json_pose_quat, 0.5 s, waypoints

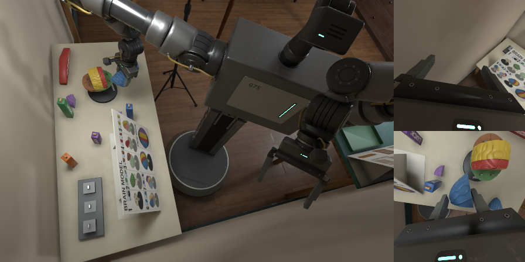R 21 -550 1024, 11 -20 -97, -59 -80 10, 54. L 413 59 1430, 71 0 -71, -31 -90 -32, 110. Base. Camera 588 -237 1955, -43 8 -90, -27 94 21
{"right": {"position": [0.021, -0.550, 1.024], "rotation": [0.078, 0.946, -0.305, 0.081], "gripper": 0.054}, "left": {"position": [0.413, 0.059, 1.430], "rotation": [0.089, -0.899, 0.210, -0.374], "gripper": 0.110}, "base": [0.000, 0.000, 0.000]}

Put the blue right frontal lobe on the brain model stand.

{"right": {"position": [0.026, -0.582, 1.025], "rotation": [0.100, 0.986, -0.109, 0.079], "gripper": 0.051}}
